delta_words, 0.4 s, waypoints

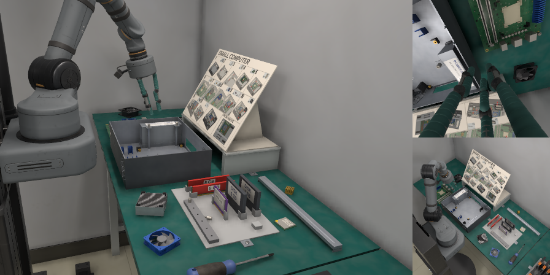R -185 368 1256, 24 97 7, -69 12 71, 30. Base. Camera 491, 2 35 94, 100 -5 0

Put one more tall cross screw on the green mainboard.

R left 15 down 54 away 34 tipaway 2 cw 1 tipright 7
